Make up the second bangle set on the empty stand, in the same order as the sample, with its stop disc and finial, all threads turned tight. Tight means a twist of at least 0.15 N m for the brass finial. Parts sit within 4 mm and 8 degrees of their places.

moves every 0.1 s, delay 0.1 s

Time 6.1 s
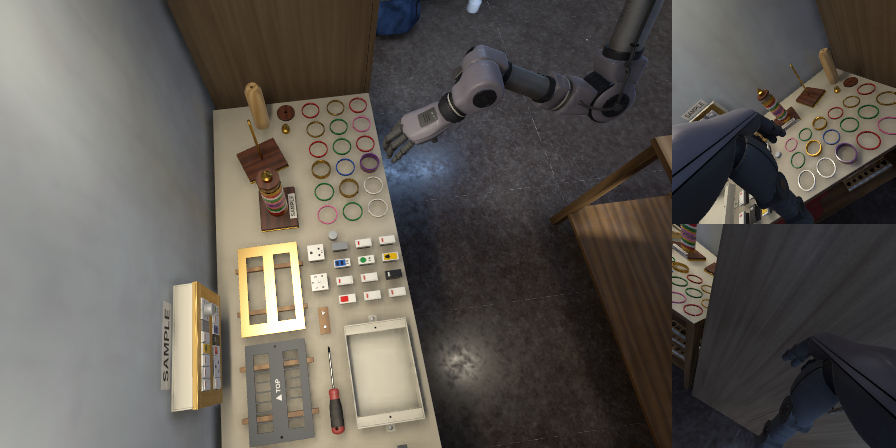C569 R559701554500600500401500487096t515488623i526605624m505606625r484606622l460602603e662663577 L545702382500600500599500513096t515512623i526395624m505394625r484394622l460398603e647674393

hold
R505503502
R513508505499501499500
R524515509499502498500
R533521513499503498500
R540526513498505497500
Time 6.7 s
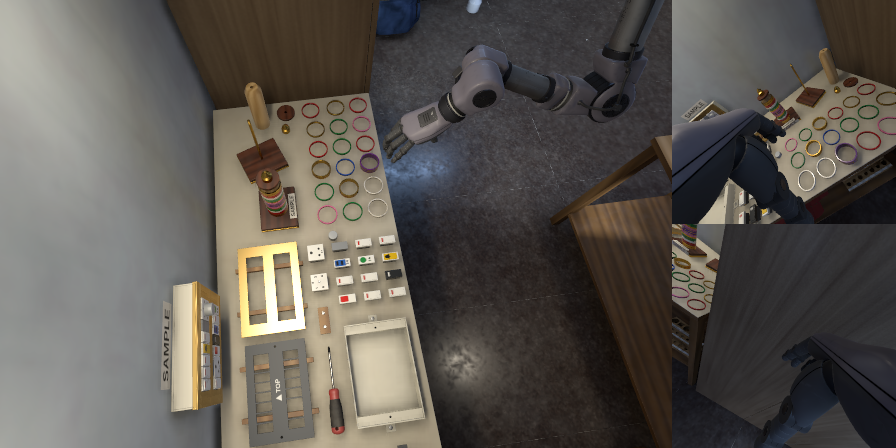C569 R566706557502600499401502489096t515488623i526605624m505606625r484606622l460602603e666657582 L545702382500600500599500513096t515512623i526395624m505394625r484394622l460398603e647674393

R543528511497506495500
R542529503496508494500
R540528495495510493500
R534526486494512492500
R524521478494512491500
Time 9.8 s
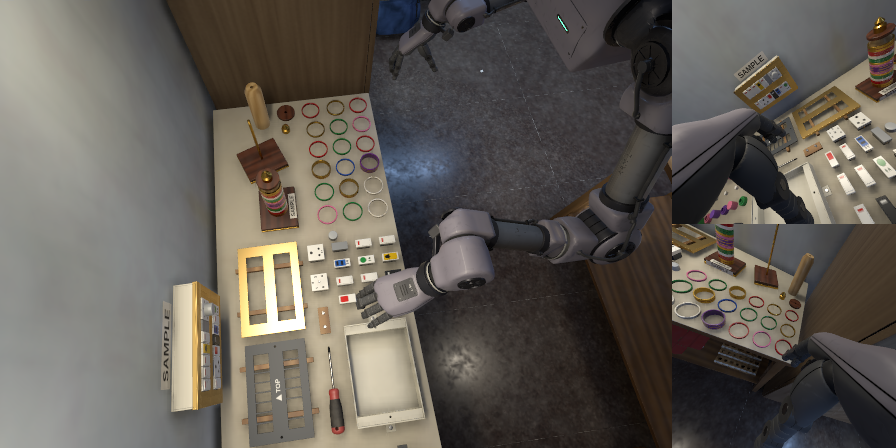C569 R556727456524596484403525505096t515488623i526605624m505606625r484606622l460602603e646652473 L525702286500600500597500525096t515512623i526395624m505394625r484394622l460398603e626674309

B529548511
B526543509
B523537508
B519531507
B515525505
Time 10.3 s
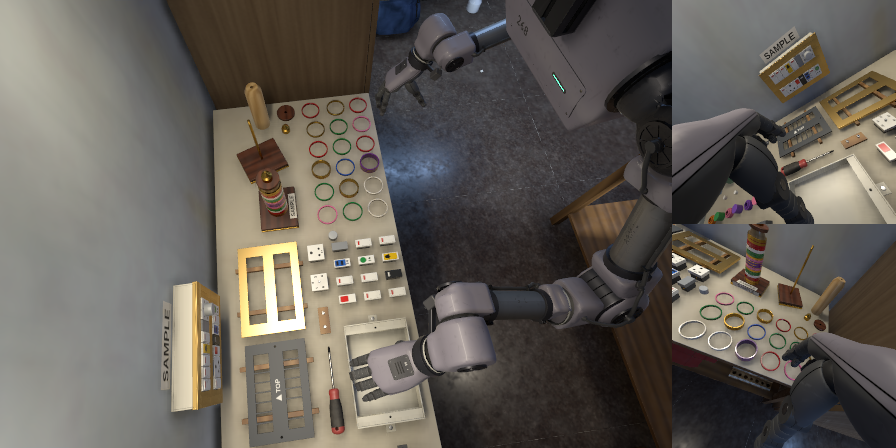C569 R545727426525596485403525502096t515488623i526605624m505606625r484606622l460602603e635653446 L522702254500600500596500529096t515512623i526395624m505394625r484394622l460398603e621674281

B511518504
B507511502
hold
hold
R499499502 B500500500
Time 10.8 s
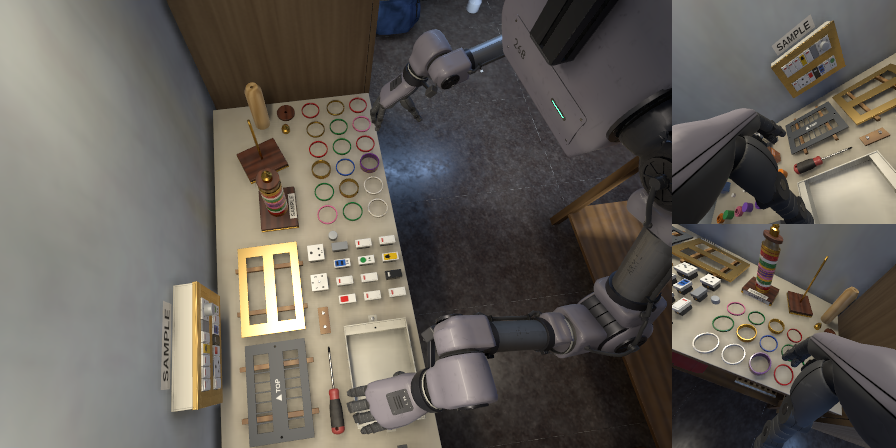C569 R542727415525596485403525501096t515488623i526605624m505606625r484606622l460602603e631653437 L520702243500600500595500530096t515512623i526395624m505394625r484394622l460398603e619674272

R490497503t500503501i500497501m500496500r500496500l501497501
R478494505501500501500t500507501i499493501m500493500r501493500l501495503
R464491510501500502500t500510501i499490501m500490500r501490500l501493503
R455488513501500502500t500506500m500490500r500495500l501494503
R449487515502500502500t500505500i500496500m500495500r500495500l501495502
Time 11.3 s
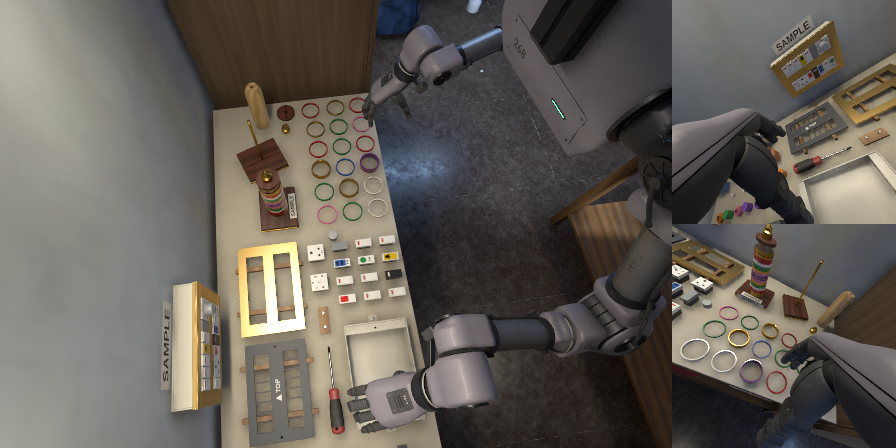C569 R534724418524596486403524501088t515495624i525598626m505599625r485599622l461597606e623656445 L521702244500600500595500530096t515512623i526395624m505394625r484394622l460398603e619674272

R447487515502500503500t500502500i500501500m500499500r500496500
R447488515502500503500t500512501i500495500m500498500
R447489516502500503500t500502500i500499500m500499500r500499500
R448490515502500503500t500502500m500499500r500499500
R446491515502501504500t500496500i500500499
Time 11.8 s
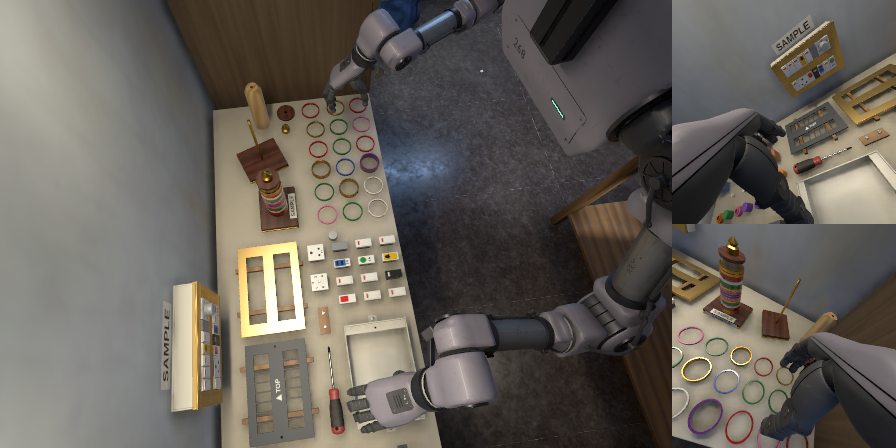C569 R505718425519597489402520501072t515505625i525592626m505593625r485593622l463592608e595661463 L520702244500600500595500530096t515512623i526395624m505394625r484394622l460398603e619674272

R447492515503501504500t500498500i500499500
R447492515503500504500
R448493515503500505500
R447494515503500505500
R447496515503500505500
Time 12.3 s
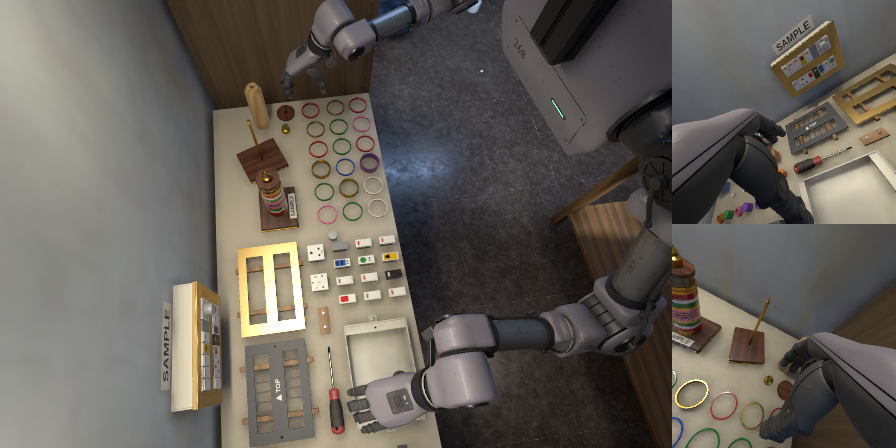C569 R476714432512599493401513503076t515502625i525592626m505593625r485592622l462592608e571665464 L520702244500600500595500530096t515512623i526395624m505394625r484394622l460398603e620674272

R447496515503500505500
R447497515504501506500
R450499514504501506500
R460505511503500505500
R469510508503500504500
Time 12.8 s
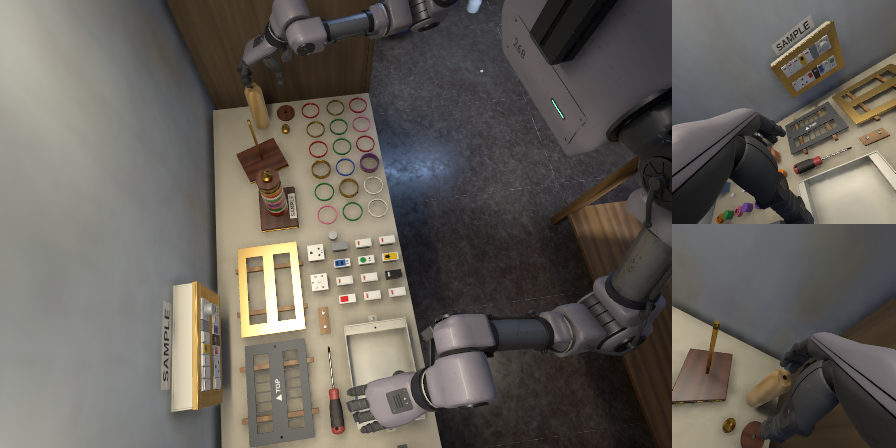C569 R447712439503600498400504504076t515502625i525592626m505593625r485592622l462592608e550669454 L520702244500600500595500530096t515512623i526395624m505394625r484394622l460398603e619674272

R484512504
R494512501
hold
hold
hold
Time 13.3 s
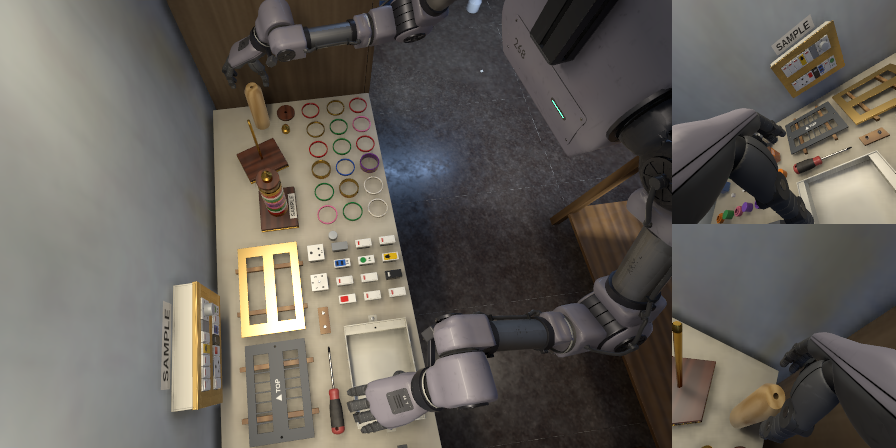C569 R438716441500600500400500504076t515502625i525592626m505593625r485592622l462592608e544670448 L520702244500600500595500530096t515512623i526395624m505394625r484394622l460398603e619674272

hold
hold
R500509501t500502500i500498500m500496500r500497500l502492502
R501517502t500503500i500497500m500495500r500495500l502490502
R501523502t500503500i500497500m500495500r500495500
R501524503t500503500i500496500m500495500r500495500l501495500
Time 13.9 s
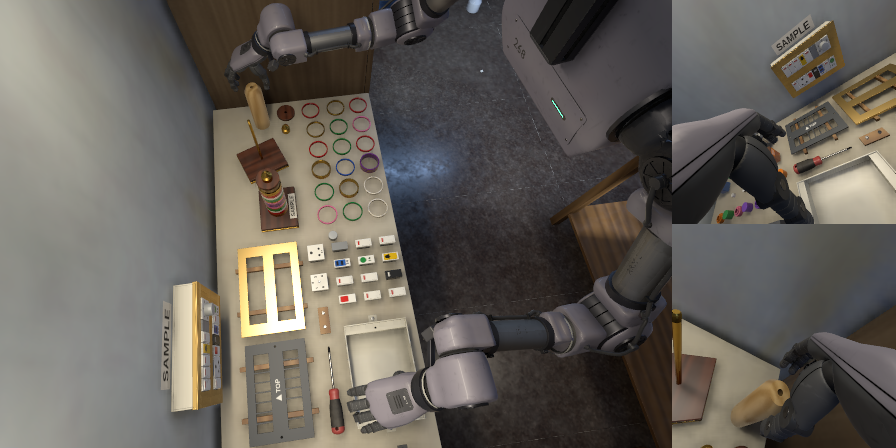C569 R438721442500600500400500504071t515504625i524590626m505589625r485589622l464583610e544671446 L520702244500600500595500530096t515512623i526395624m505394625r484394622l460398603e619674272

R500521502t500503500m500495500r500495500l501496500
R500516501t500503500i500496500m500495500r500495500l501497500
R500509500t500504500i500496500m500495500r500495500l501496500
Ri500496500m500495500r500495500
Rt500504500i500496500m500495500r500495500l501497500
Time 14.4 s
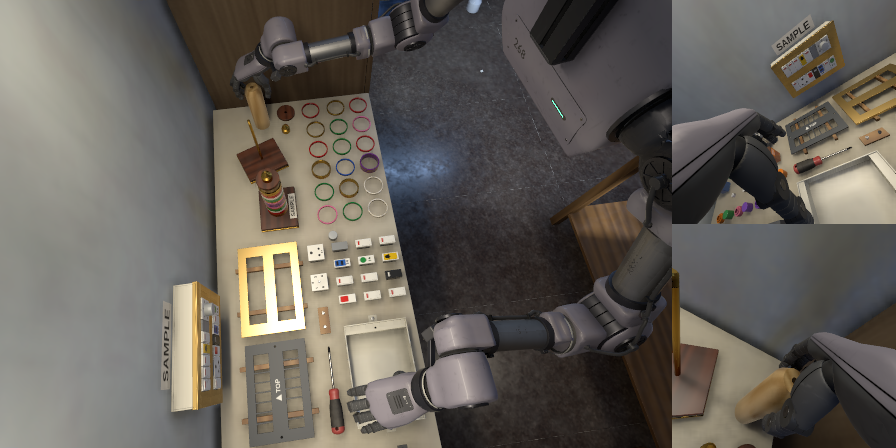C569 R439730442500600500400500504059t515508625i524584626m505581625r486581622l466577610e544672443 L520702244500600500595500530096t515512623i526395624m505394625r484394622l460398603e619674272

Rt500504500i500496500m500495500r500495500l501496500
Rt500504500i500496500m500495500r500495500l501496500
Rt500504500i500495500m500495500r500495500l501496500
Rt500505500i500495500m500495500r500495500l501496500
Rt499500500i499494500m500499500r500495500l501496500
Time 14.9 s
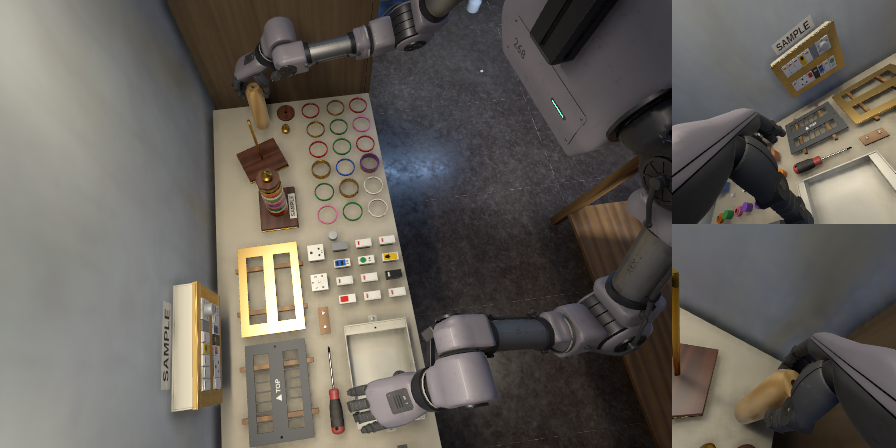C569 R438730442500600500400500504047t515513625i523577626m505575626r487573622l467571610e544672443 L520702244500600500595500530096t515512623i526395624m505394625r484394622l460398603e619674272

Ri499494500r500495500l501495500
Ri500497500r500495500l501495500
Rt501513498i500495499m500496499r500499500l500501500
R500498500t502525495i499491497m500493498
R500489499t503532492i499486496m500491497r500501500
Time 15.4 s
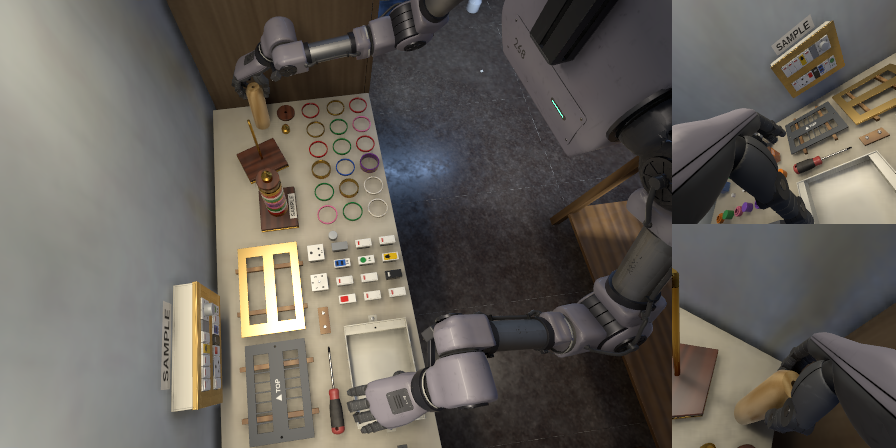C569 R439730442500600500400500504044t515515624i523573626m505574626r487567622l468567610e544672443 L520702244500600500595500530096t515512623i526395624m505394625r484394622l460398603e619674272

R500476498t503529493i499485496
R500462492t503529493i499482496m500488497r500498500l500499500
R501452484500501500500
R501447478r500499500
R502447475500501500500
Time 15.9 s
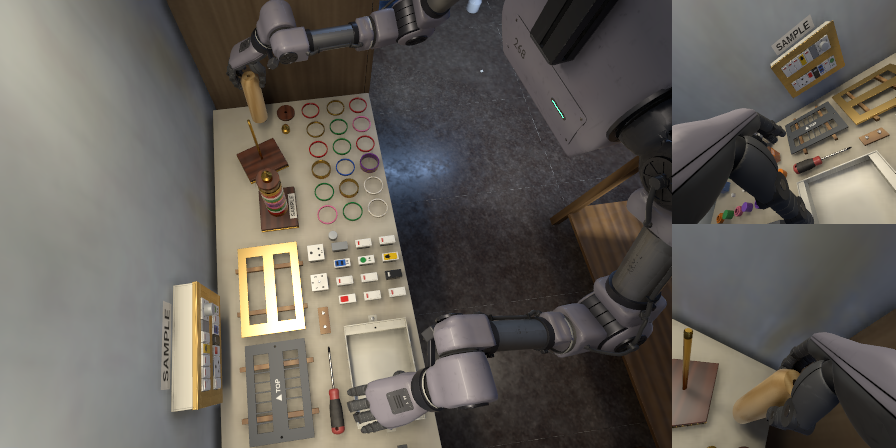C569 R439712438499600500400499505042t514517624i523574625m505574626r488566622l468568610e545671446 L520702244500600500595500530096t515512623i526395624m505394625r484394622l460398603e619674272

R502446474500502499500
R501448474
R501448473499502500500
R502450473500502500500
R502457474500503500500
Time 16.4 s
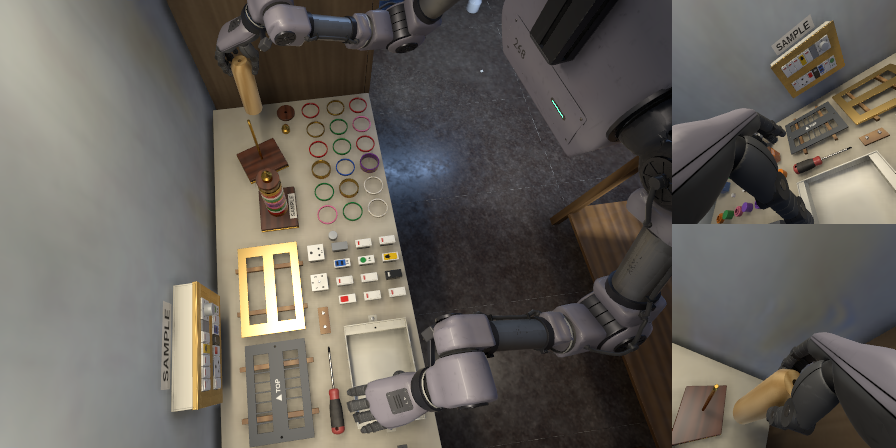C569 R441685424499600500400499508042t514517624i523573625m505574626r488566622l468568610e539671441 L520702244500600500595500530096t515512623i526395624m505394625r484394622l460398603e619674272

R500466477500503499500t505529493
R501478483500502499500
R500487489500501500500
hold
R500498499
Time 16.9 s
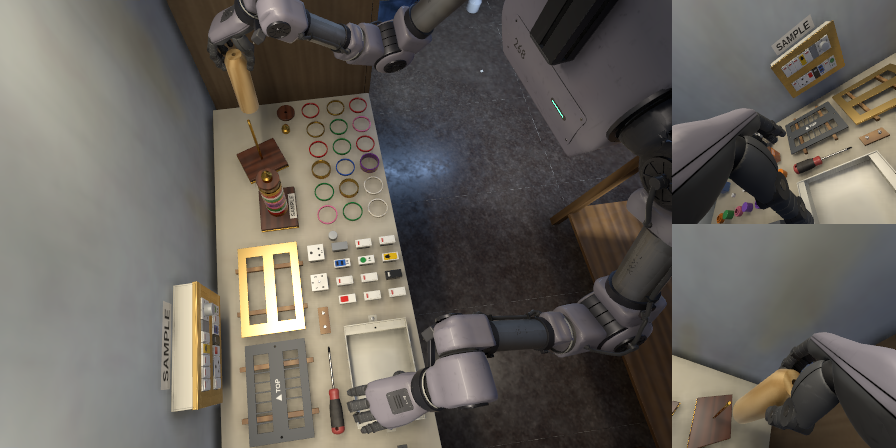C569 R442672415500600500401500512042t516516624i523573625m505574626r488566622l468568610e531671426 L520702244500600500595500530096t515512623i526395624m505394625r484394622l460398603e619674272

hold
hold
hold
R499501493
R498502487501500499500
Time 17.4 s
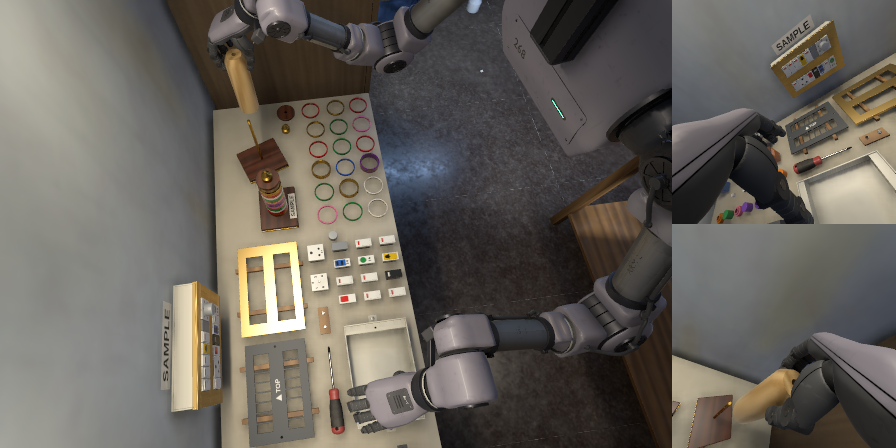C569 R442672415500600500401500512042t516516624i523573625m505574626r488566622l468568610e531671426 L520702244500600500595500530096t515512623i526395624m505394625r484394622l460398603e619674272

R497502482502500499500
R497503482
R498504485502500500500
R499506490
R500506496
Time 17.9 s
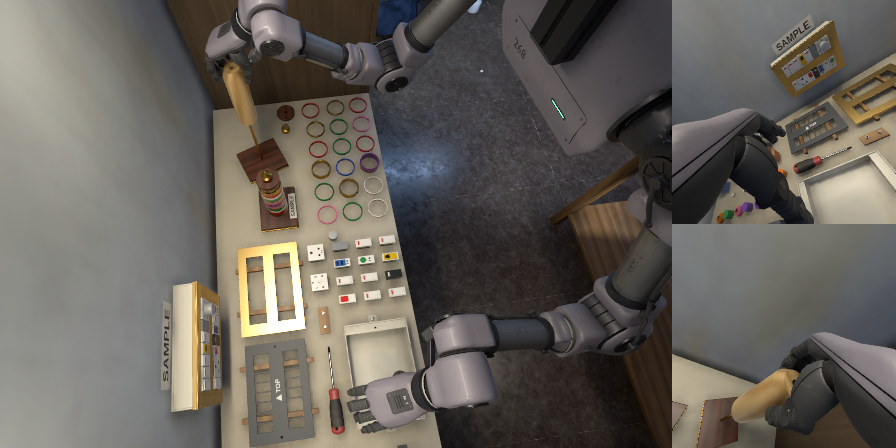C569 R441674406501600503401500512042t516516624i523574625m505574626r488566622l468568610e530672413 L520702244500600500595500530096t515512623i526395624m505394625r484394622l460398603e619674272

R500506500
R500505500
R500505500
hold
hold
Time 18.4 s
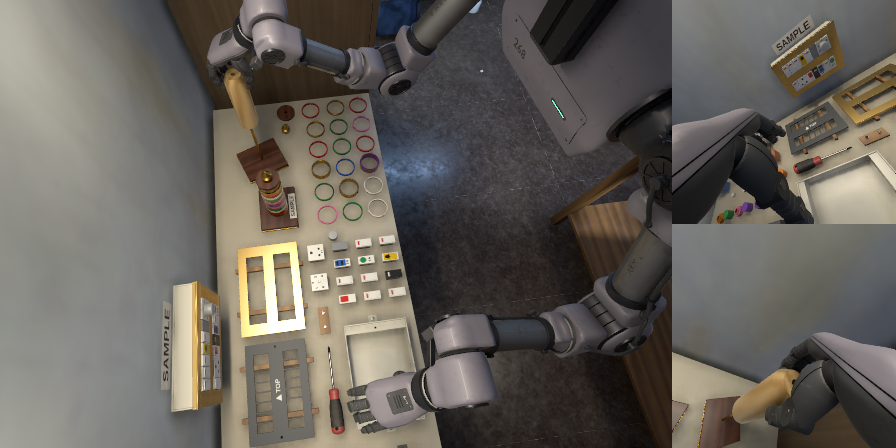C569 R441677406501600503401500512042t516516624i523574625m505574626r488566622l468568610e532673411 L520702244500600500595500530096t515512623i526395624m505394625r484394622l460398603e619674272

hold
R500509500
R500521500
R500535500
R500545500
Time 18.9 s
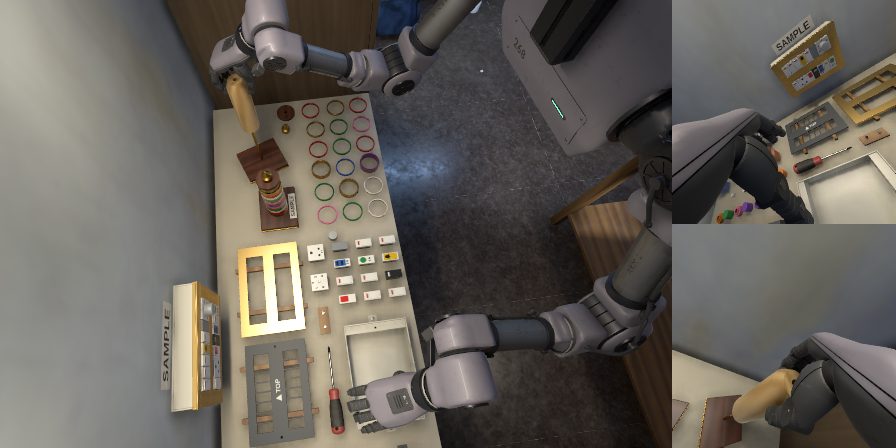C569 R441681406501600503401500512042t516516624i523574625m505574626r488566622l468568610e534674412 L520702244500600500595500530096t515512623i526395624m505394625r484394622l460398603e619674272

R501550500t502529493i499483496
R500551499
R500553500
R501551500
R501542500
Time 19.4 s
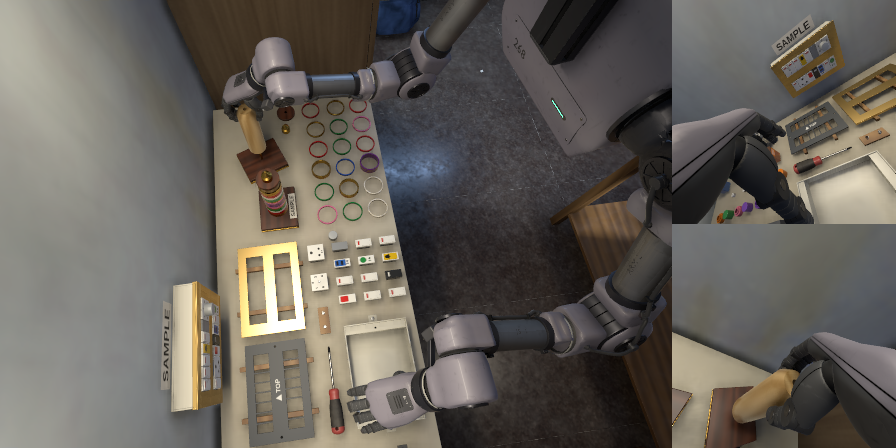C569 R441707406501600503401500512042t515517624i523574625m505574626r488566622l468568610e543678413 L520702244500600500595500530096t515512623i526395624m505394625r484394622l460398603e619674272

R501532500
R501523500
R501516500
R501508500
hold
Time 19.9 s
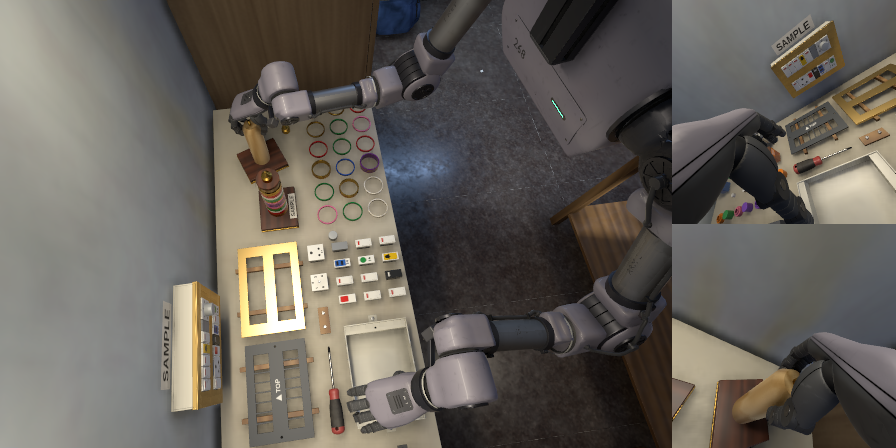C569 R441724406500600503401500512042t515517624i523574626m505574626r488566622l468568610e546679412 L520702244500600500595500530096t515512623i526395624m505394625r484394622l460398603e619674272

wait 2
Rt502515498i499491498m500493498
Rt501500500i500499500m500499500
Rt500499500i500501500m500501500r500501500l500501500
hold
Rt499500500i500501500m500501500r500502500l500502500
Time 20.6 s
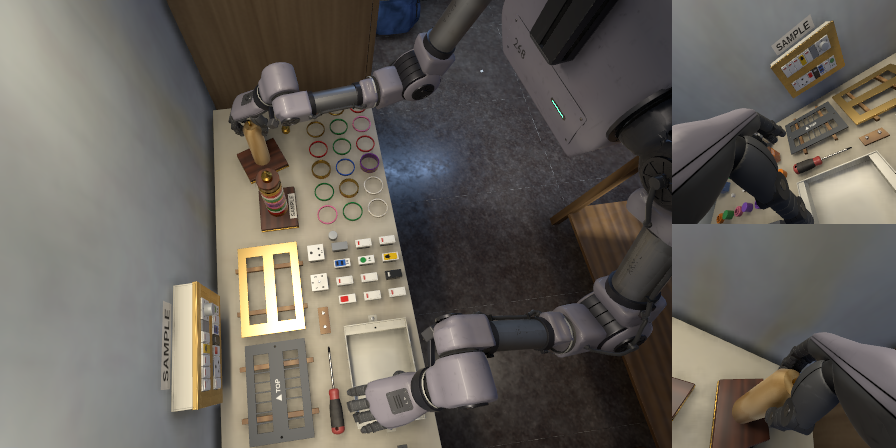C569 R441724406500600503401500512045t515515624i523576626m505576626r487567622l468568610e546679412 L520702244500600500595500530096t515512623i526395624m505394625r484394622l460398603e619674272

R500500500t500499500r500502500l500502500
Rt500495500i500504500m500505500r500505500l499505500
Rt500494500i501508500m500508499r499511500l498511500
Rt500493500i501510500m500509499r499514500l497515500
Rt500495500m500507499r499514500l497512500
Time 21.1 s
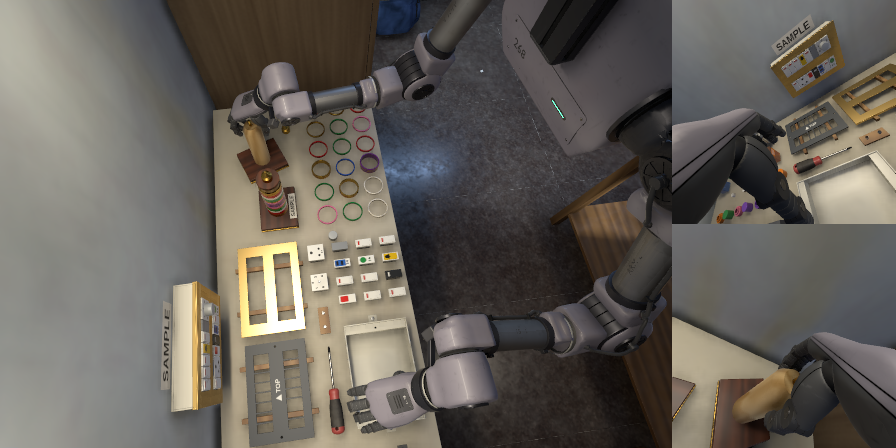C569 R441724406501600503401500512058t514510624i524582626m505583626r487576622l466577610e546679412 L520702244500600500595500530096t515512623i526395624m505394625r484394622l460398603e619674272

Rm500503500
Rl499502500
hold
Rt501500500
R500496500
R500488500
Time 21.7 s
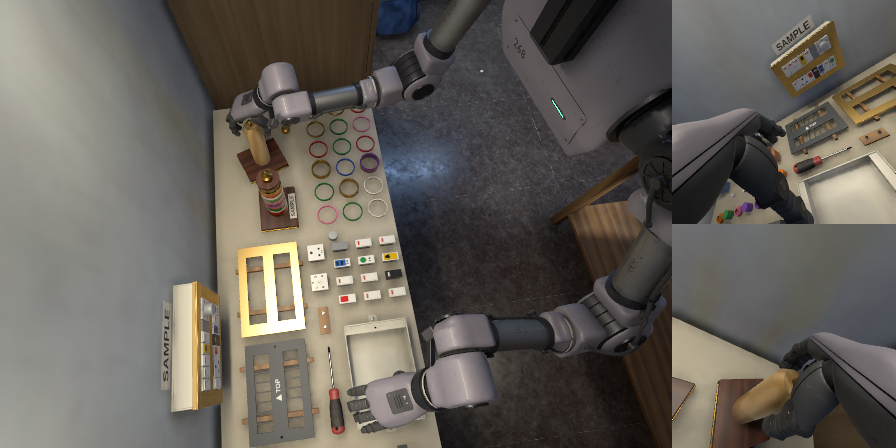C569 R441724406500600503401500512066t515506624i524587626m505587626r486587622l463587610e546679412 L520702244500600500595500530096t515512623i526395624m505394625r484394622l460398603e619674272

R500478500
R499468500
R499468500
R500474500
R500485500
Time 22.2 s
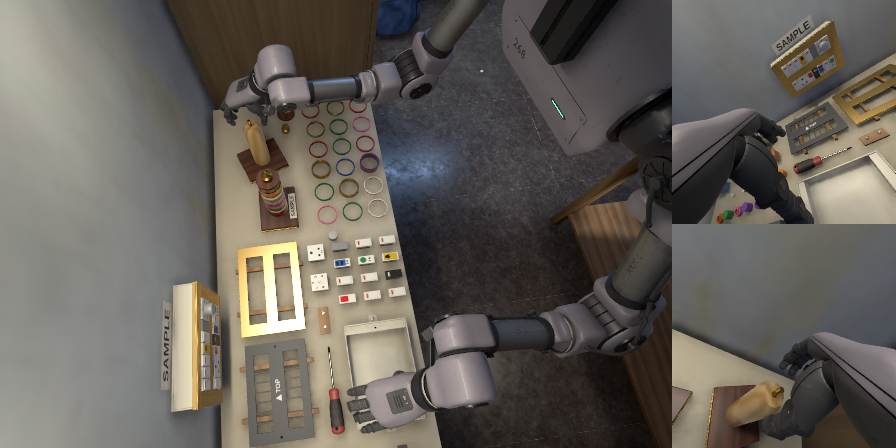C569 R441711406500600503401500512066t515506624i524587626m505587626r486587622l463587610e544678413 L520702244500600500595500530096t515512623i526395624m505394625r484394622l460398603e619674272

R500493500
hold
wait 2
Ri500501500m500499500
Rt500496501i501505501m500488496r501494499l500499500
Rt500489500i501511500m500466479r502472489l504482501
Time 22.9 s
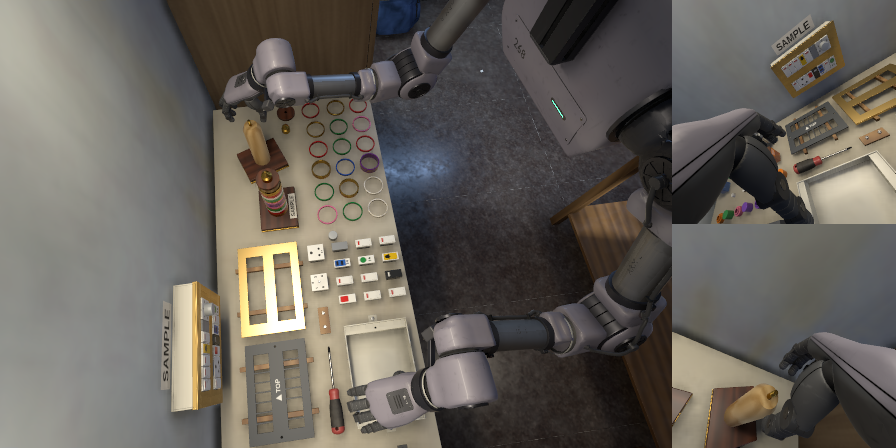C569 R441708406500600503401500512066t515506624i524588626m505587626r486587622l463587610e544678413 L520702244500600500595500530096t515512623i526395624m505394625r484394622l460398603e619674272

Rt500485499i501514499m500461462r503456466l509457486
Rt500487498i501511498m500473460r502464451l509454463
Rr501484459l505473454
Rm500497490l500495469
Rm500499494r500500493l499502485
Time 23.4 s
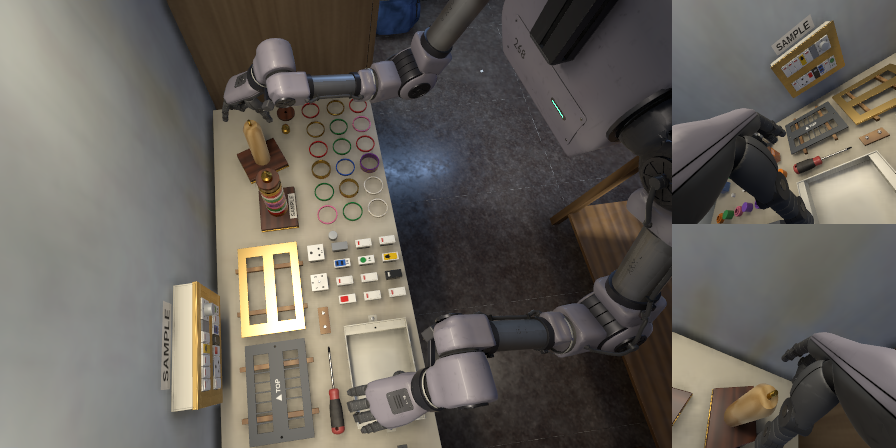C569 R441708406500600503401500512069t515489623i526604625m505544581r489540573l474536575e544678413 L520702244500600500595500530096t515512623i526395624m505394625r484394622l460398603e619674272

Rt500499500m500500495
hold
hold
hold
R507498492497495499500t500503501i499492501
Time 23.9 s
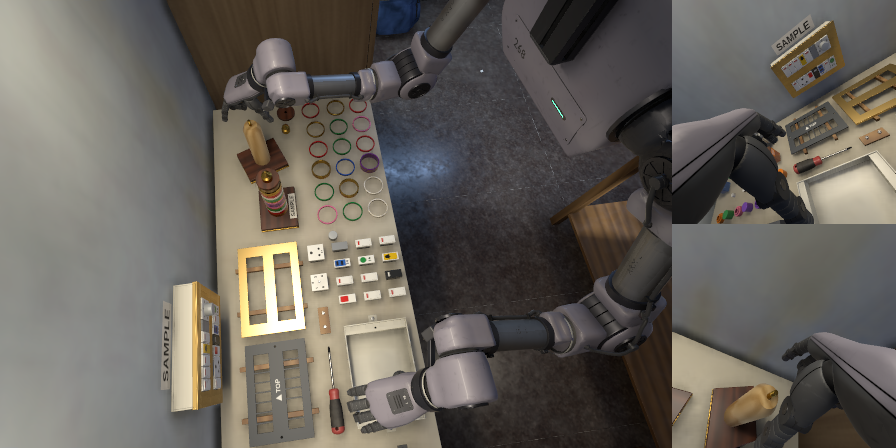C569 R441708406500600503401500512071t515488623i526605624m505543574r489540566l473538560e544678413 L520702244500600500595500530096t515512623i526395624m505394625r484394622l460398603e619674272

R515497485495490498500t500507501i499489501
R522501482493486497500t500509501i499492501
R527507481492484496500t500510500i499494500
R531513483491484496500t500505500i500495500
R535519483491483496500t500505500
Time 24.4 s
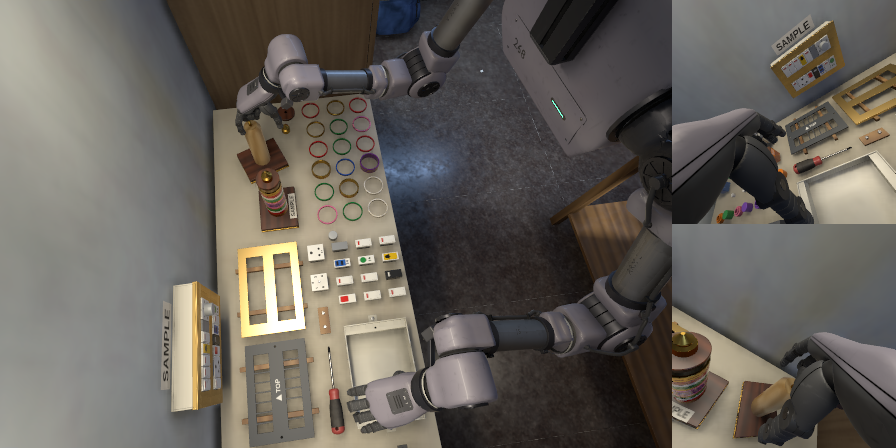C569 R450708399505600495400505493055t515498624i525593626m505543574r489540566l473538560e550680415 L520702244500600500595500530096t515512623i526395624m505394625r484394622l460398603e619674272

R537525485491483496500t500508501i499493501l500500499
R538528486491484496500t500502500i500499500
R540531488491484496500i500501500
R541534489491483496500
R542537489490483496500l500500501
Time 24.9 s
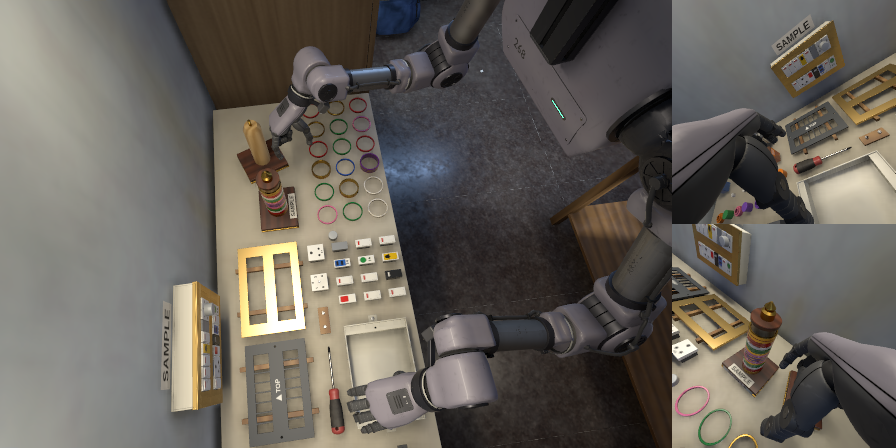C569 R473723391517597482409509460048t515503624i524589626m505543574r489540566l473538559e564681424 L520702244500600500595500530096t515512623i526395624m505394625r484394622l460398603e619674272

R542538489490484496500i500501500
R542539490491484496500
R542539490492484496500
R540538491492485496500
R538537492492486496500
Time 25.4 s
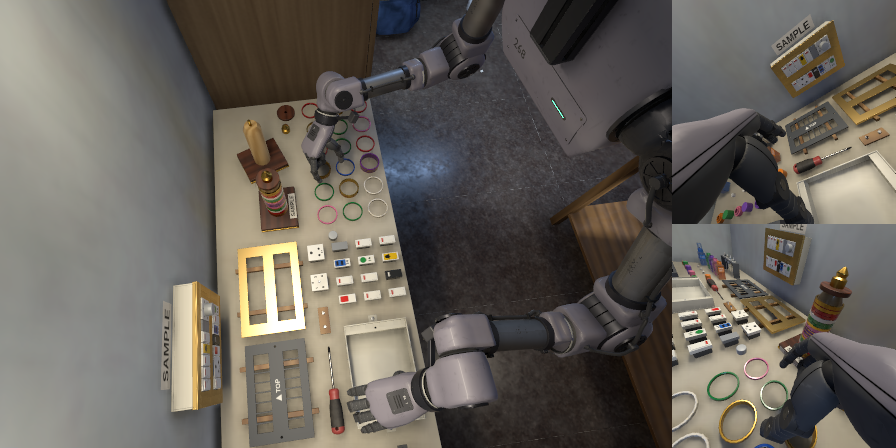C569 R496743385531592475426507433049t515503624i524590626m505543574r489540566l473538560e575680429 L520702244500600500595500530096t515512623i526395624m505394625r484394622l460398603e619674272

R529532494494489498500
R519527496496493499500
R509519498498497499500
R503513500
R500506500
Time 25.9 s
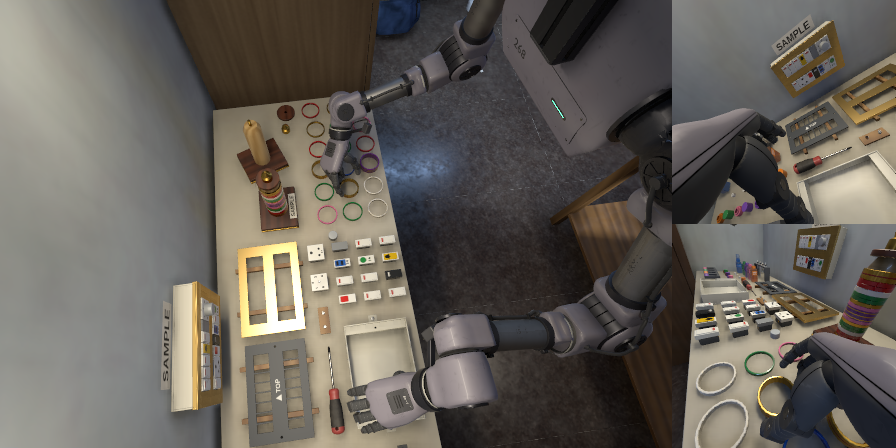C569 R508757383538588472436503423049t515503624i524590626m505543574r489540566l473538560e575681428 L520702244500600500595500530096t515512623i526395624m505394625r484394622l460398603e619674272

hold
R500500500
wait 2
R500510499t500504496i500497497
R499518499t500508490i499494492
R498517498t500510486i499492488
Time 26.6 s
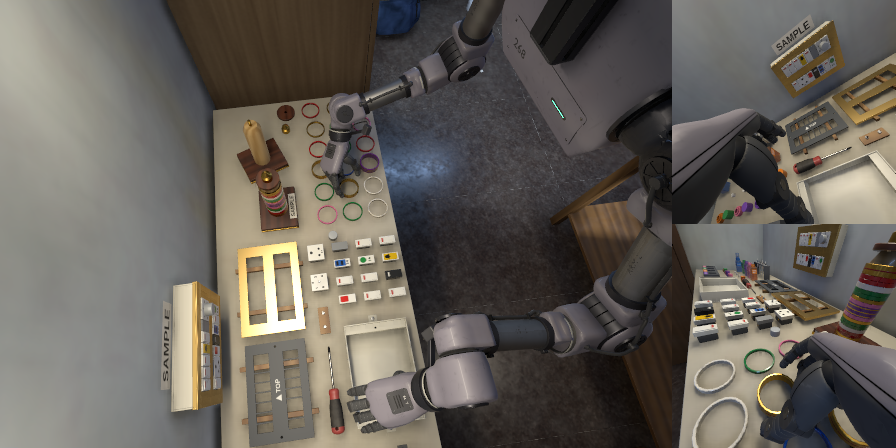C569 R508760383538588473436503423047t515504624i524589625m505543574r489540566l473538560e574681427 L520702244500600500595500530096t515512623i526395624m505394625r484394622l460398603e619674272

R498510499t500510488i499491487
R500504500t500506496i500494495
Rt501501504i500497504l500500499
Rt501503504i500493505m500500497r500500497l500500497
Rt501507502i499490502
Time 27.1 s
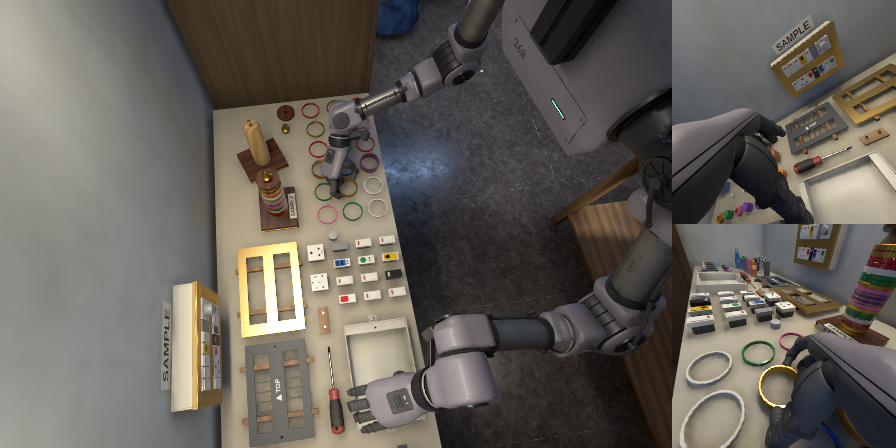C569 R507765383538588472436503423035t515513612i524582614m505543574r489540566l473538560e571681426 L520702244500600500595500530096t515512623i526395624m505394625r484394622l460398603e619674272

R501497500t500508500m500500497r500500497l500500497
R501492500t500509499i499491498m500500497r500500497l500500498
R500484500t501509498m500500497l500500498
R497476501m500500497r500500497l500500498
R490471503500504500500m500500497r500501497l500500498
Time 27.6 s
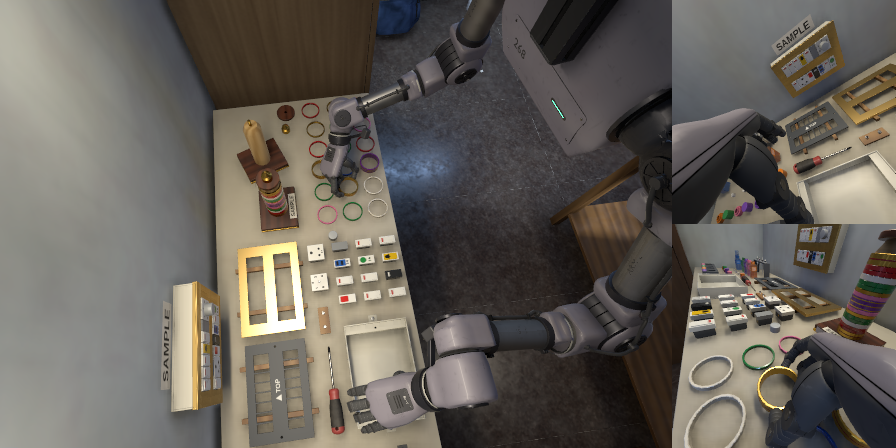C569 R507761383538588473436504423034t514513614i524581617m505543569r489540561l473538555e573681427 L520702244500600500595500530096t515512623i526395624m505394625r484394622l460398603e619674272

R482468505500509500500
R472465508500513499500t502508499m500500497r500501498l500501498
R464463510499516499500
R461463511499518500500m500501498r500501498l500501498
R461463512499519500500
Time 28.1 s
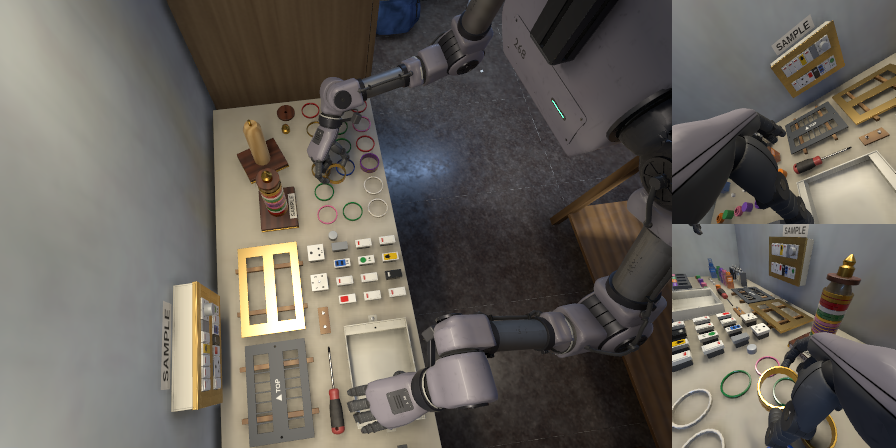C569 R495744385533588466424504436034t515513614i524581617m505543565r488541557l473539552e574680433 L520702244500600500595500530096t515512623i526395624m505394625r484394622l460398603e619674272

R462465511499519500500
R462465512499519500500m500501499r500501499l500501499
R464467512499518500500
R464468513500518500500
R465471513500518500500
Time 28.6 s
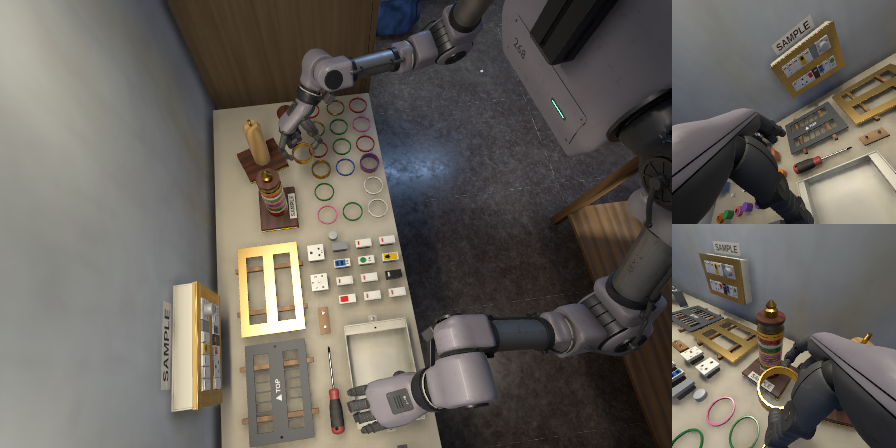C569 R474724391520587455406503466035t515513614i524581617m505545563r488543556l472540551e567678439 L520702244500600500595500530096t515512623i526395624m505394625r484394622l460398603e620674272

R466472513500519500500
R467475514500519500500
R468478515499519500500
R470482517499519500500
R473486517500518500500
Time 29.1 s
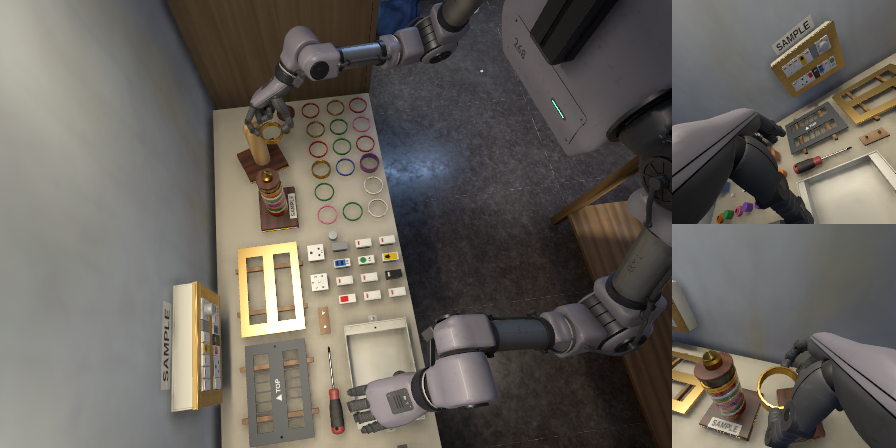C569 R455710397504587451400504499035t515513614i524581617m505545563r488543555l472540550e558677439 L520702244500600500595500530096t515512623i526395624m505394625r484394622l460398603e620674272

R477493518500518500500
R480498518500517500500
R487502514500512500500
R492503509500508500500
hold
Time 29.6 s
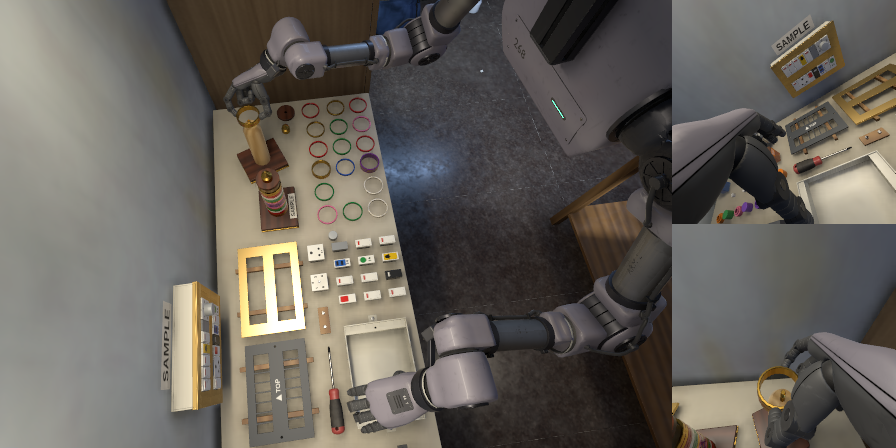C569 R443706406490586451404504528035t515513614i524581617m505545563r488543555l472540550e552677436 L520702244500600500595500530096t515512623i526395624m505394625r484394622l460398603e620674272

hold
R500500500
hold
hold
R501509500499500501500
R501519501497500501500
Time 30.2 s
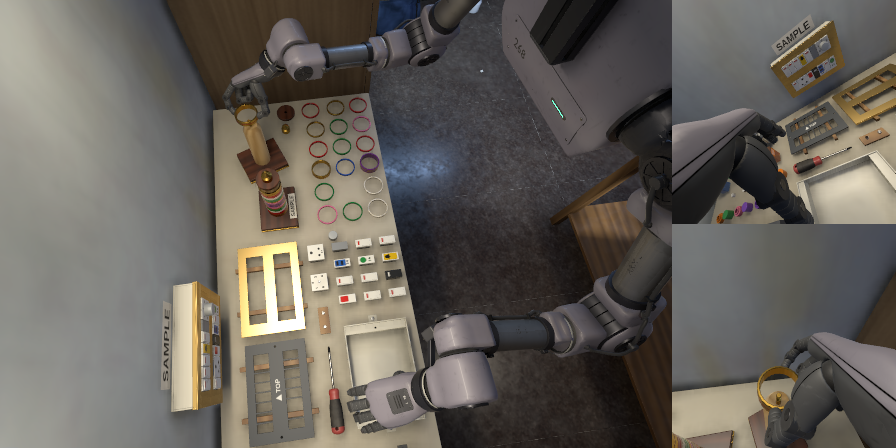C569 R441707407487586451405504532035t515513614i524581617m505545563r488543555l472540550e551677436 L520702244500600500595500530096t515512623i526395624m505394625r484394622l460398603e619674272

R502528501496500501500
R501530501
R501533500
R500536499
R500542500
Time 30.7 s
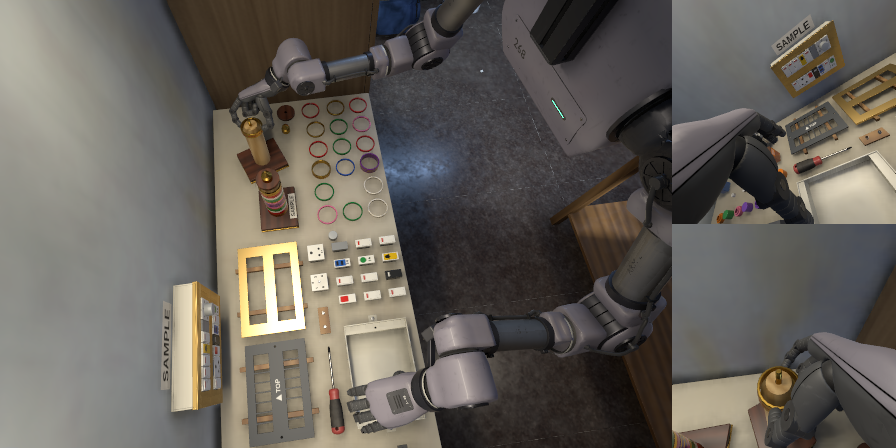C569 R442723407487584448405505532035t515513614i524581617m505545563r488543555l472540550e553678434 L520702244500600500595500530096t515512623i526395624m505394625r484394622l460398603e619674272

R500548500
R500551500
R500549500
R500543500
R500534500
